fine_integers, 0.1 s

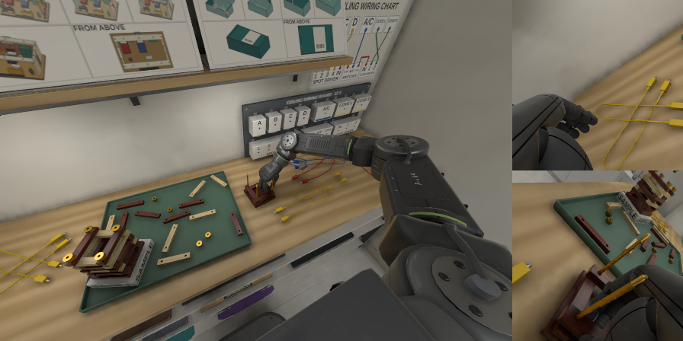R 505 -265 40, 1 0 -100, -9 100 0, 11, tips 12 27 104, 19 51 105, 6 51 105, -8 36 47, -18 35 43. L 401 520 204, 0 0 -100, -97 -26 0, 81, tips 13 10 103, 18 -89 104, 3 -90 105, -11 -90 102, -24 -88 86. Base. Head -25 44. Camera 127 -34 562, 65 -30 -69, -42 -91 0
50488,-26543,3980,-1358,31256,24,1125,1229,2689,10364,1942,5073,10457,563,5074,10494,-844,3586,4663,-1841,3542,4296,40129,51966,20356,-24887,19142,-5,8060,1270,1035,10330,1772,-8905,10425,334,-8954,10525,-1053,-9012,10210,-2364,-8789,8573,0,0,0,-4355,7665

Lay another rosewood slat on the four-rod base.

50503,-26533,3952,-1345,31258,18,1310,1228,2556,10378,2023,5181,10457,543,5171,10515,-859,3515,4704,-1812,3546,4307,40146,51980,20341,-24893,19145,-20,8060,1265,1035,10330,1775,-8905,10425,334,-8954,10525,-1056,-9012,10210,-2366,-8788,8574,2,0,-3,-4349,7665
